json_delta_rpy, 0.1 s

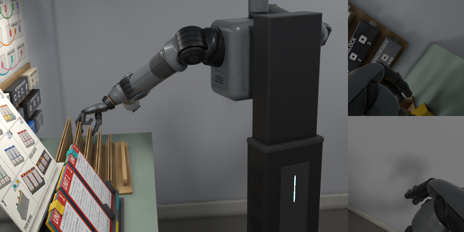R 723 -394 287, 0 0 -100, 91 -42 0, 96, tips 17 -13 122, 29 106 123, 6 107 125, -18 107 121. L 640 458 59, -19 35 -92, -33 -90 -28, 29, tips 17 -24 123, 26 -70 124, 6 -70 125, -13 -40 67. Base. Camera -1322 867 689, 89 -36 -28, -39 -92 -4

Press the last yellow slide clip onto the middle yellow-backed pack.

{"left": {"position": {"x": 0.4, "y": -1.4, "z": -3.9}, "rotation": {"roll": 0.0, "pitch": 0.0, "yaw": -0.5}, "grip": 0.30}}
